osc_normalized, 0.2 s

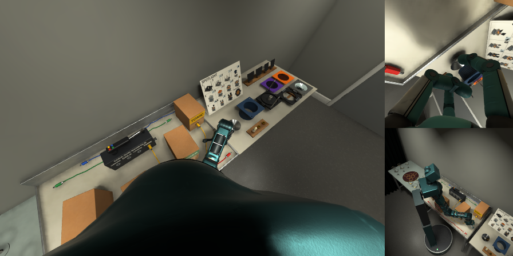R 444 -276 940, 47 -32 -82, 68 -47 57, 40, tips 0 30 107, 24 14 153, -24 14 152. Base. Camera 96 -14 1706, 50 -11 -86, -20 -98 0

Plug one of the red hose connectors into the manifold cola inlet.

[-0.075, -0.067, -0.030, 0.014, 0.022, -0.233, 0.46, 0.000, 0.000, 0.000, 0.000, 0.000, 0.000, 0.000, 0.000, 0.000, 0.000, 0.000, 0.000]
